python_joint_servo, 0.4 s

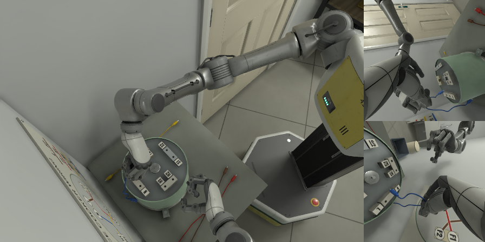R joints 68 14 -20 66 75 -75 -95, 819 50 1030, 62 37 -69, -51 86 0, 0, tips 19 47 123, 20 57 125, 7 48 69, -11 46 61. L joints 81 74 -98 109 4 19 8, 656 133 1025, 74 -42 -52, 49 87 0, 22, tips 15 -24 122, 17 -77 124, 7 -47 80, -11 -43 72. Torso joints 681. Base. Camera 682 291 1820, -7 -44 -90, -98 21 -2
right.servo_j([1.193, 0.250, -0.348, 1.147, 1.314, -1.316, -1.658])
right.gripper.move(0.000)
right.move_thumb(0.019, 0.047, 0.123)
right.move_index(0.020, 0.057, 0.125)
right.move_middle(0.007, 0.048, 0.069)
right.move_ring(-0.011, 0.046, 0.061)
left.servo_j([1.420, 1.289, -1.719, 1.907, 0.078, 0.328, 0.133])
left.gripper.move(0.022)
left.move_thumb(0.015, -0.024, 0.122)
left.move_index(0.017, -0.077, 0.124)
left.move_middle(0.007, -0.047, 0.080)
left.move_ring(-0.011, -0.043, 0.072)
torso.move(0.681)
base.move(0.000, 0.000, 0.000)

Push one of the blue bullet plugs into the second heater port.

right.servo_j([1.247, 0.275, -0.323, 1.210, 1.326, -1.352, -1.593])
right.move_thumb(0.020, 0.054, 0.120)
right.move_index(0.021, 0.049, 0.121)
left.gripper.move(0.023)
left.move_ring(-0.011, -0.043, 0.071)
